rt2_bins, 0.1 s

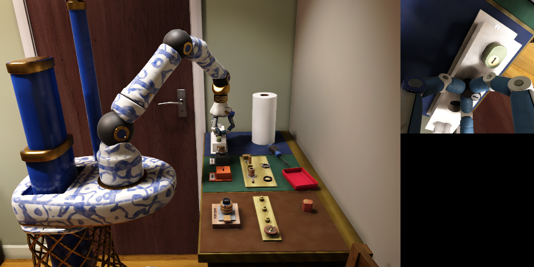R 389 393 53, -4 -1 -100, -100 2 4, 10, tips 0 -12 131, 12 6 131, -13 6 132. Base. Camera 368 -919 554, -5 93 -35, 100 4 -4

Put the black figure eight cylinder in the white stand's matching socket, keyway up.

0 128 128 126 128 128 128 255 128 128 128 128 128 128 128 128 128 128 128 128
